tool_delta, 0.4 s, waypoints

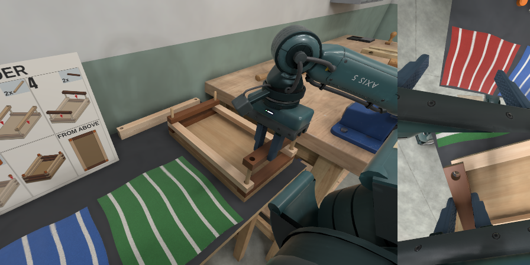R 145 292 313, 0 100 0, -62 0 79, 25. L -618 214 -62, 0 100 0, 78 0 63, 110. Base. Head -39 38. Camera 425, 0 61 79, 100 0 0

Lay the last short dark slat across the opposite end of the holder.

R500500503500500499492 B500500500
